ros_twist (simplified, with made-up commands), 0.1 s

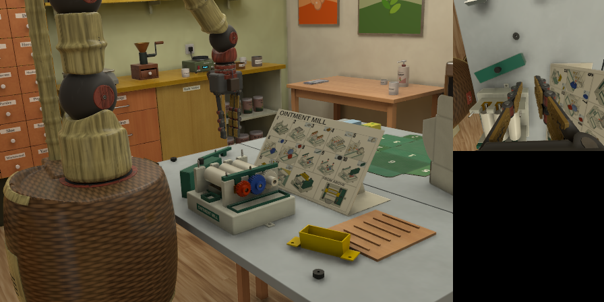R 474 161 889, 0 -1 -100, 99 12 0, 27. Base. Camera -219 -1152 1254, 44 85 -28, 88 -47 -6

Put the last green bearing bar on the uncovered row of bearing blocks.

twist: {linear: {x: 0.042, y: 0.124, z: -0.029}, angular: {x: 0.06, y: 0.05, z: 0.77}}
gripper: {position: 0.027}
cmd_vel: {linear: {x: 0.000, y: 0.000}, angular: {z: 0.00}}
